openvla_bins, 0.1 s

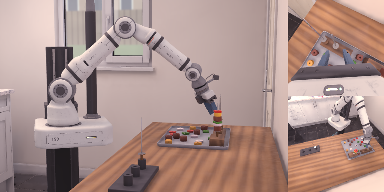R 331 78 1958, 46 84 28, 36 11 -93, 44. Base. Camera 432, 0 -99 -12

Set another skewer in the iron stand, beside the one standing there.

133 131 130 128 128 128 53 128 128 128
